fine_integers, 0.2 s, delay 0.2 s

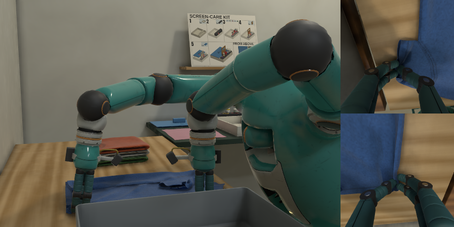R 656 69 20, 16 2 -99, 5 100 3, 0, tips 0 -10 147, 12 8 148, -12 5 149. L 385 158 20, 1 3 -100, -24 -97 -3, 0, tips 0 8 146, 12 -4 148, -12 -5 147. Base. Camera 711 933 357, -30 -94 -14, -95 30 0
65607,6907,2021,810,29768,404,0,0,-1005,14712,1151,793,14797,-1152,529,14894,38537,15843,1960,-30833,3826,-59,0,0,811,14629,1152,-448,14797,-1151,-495,14686,0,0,0

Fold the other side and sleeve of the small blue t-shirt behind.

65637,6821,1744,794,29775,343,0,0,1086,13611,1152,-817,14019,-1151,-1258,13959,38564,15878,1871,-30829,3823,-46,0,0,-991,13723,1152,1169,14066,-1152,963,14013,2,-9,-1
